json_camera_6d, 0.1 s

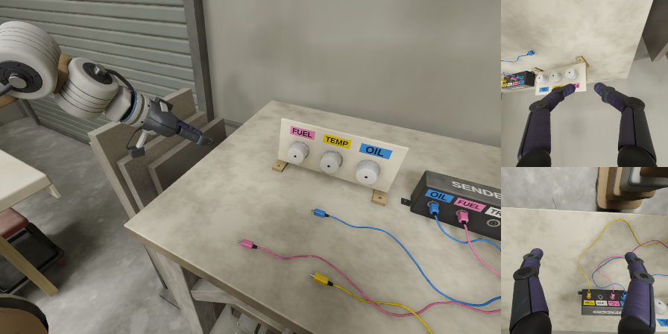R 488 206 181, 0 79 62, -88 -29 37, 126, tips 0 -74 146, 0 74 147. L -110 -68 545, 57 20 79, -66 -46 59, 29, tips 0 23 146, 0 -22 147. Base. Head 28 38. Camera 492, 0 -79 -62
{"right": {"position": [0.488, 0.206, 0.181], "rotation": [-0.473, 0.545, -0.692, -0.881, -0.291, 0.373], "gripper": 0.126, "thumb": [0.000, -0.074, 0.146], "index": [0.000, 0.074, 0.147]}, "left": {"position": [-0.110, -0.068, 0.545], "rotation": [-0.483, 0.866, 0.130, -0.662, -0.458, 0.593], "gripper": 0.029, "thumb": [0.000, 0.023, 0.146], "index": [0.000, -0.022, 0.147]}, "base": [0.000, 0.000, 0.000], "head": [0.493, 0.664]}

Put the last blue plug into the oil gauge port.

{"right": {"position": [0.490, 0.207, 0.181], "rotation": [-0.473, 0.545, -0.692, -0.881, -0.293, 0.372], "gripper": 0.126, "thumb": [0.000, -0.074, 0.146], "index": [0.000, 0.074, 0.147]}, "left": {"position": [-0.109, -0.068, 0.545], "rotation": [-0.484, 0.865, 0.130, -0.662, -0.460, 0.592], "gripper": 0.029, "thumb": [0.000, 0.023, 0.146], "index": [0.000, -0.023, 0.146]}, "base": [0.001, 0.059, 0.000], "head": [0.493, 0.664]}
